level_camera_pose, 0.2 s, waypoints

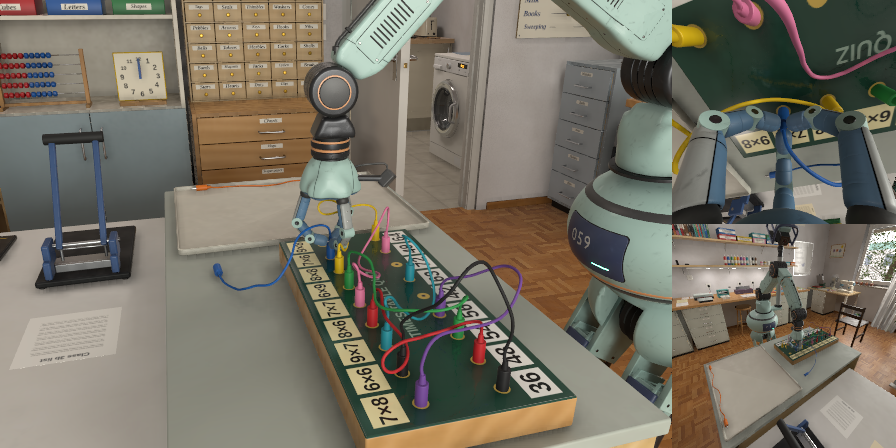R -10 373 851, -1 100 0, -50 0 -86, 8, tips 0 -13 133, 10 6 133, -10 6 132. Base. Camera 436, 0 37 93, 100 0 0
R498593463499600500450500414008t500500500i500500500m500500500 B500500500

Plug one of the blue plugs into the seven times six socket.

R498593463499600500450500414000t500500497i497498495m502499496
